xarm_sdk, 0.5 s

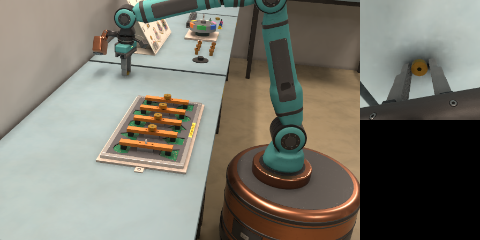R 762 3 17, 0 0 -100, 22 97 0, 30. Camera 462 1683 647, 4 -90 -44, -100 -7 6
arm.set_servo_cartesian([761.5, 3.3, 17.1, -180.0, 0.0, 167.1])
arm.set_gripper_position(232)

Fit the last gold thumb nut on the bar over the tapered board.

arm.set_servo_cartesian([760.0, 8.4, 33.3, -179.9, -0.1, 167.5])
arm.set_gripper_position(0)
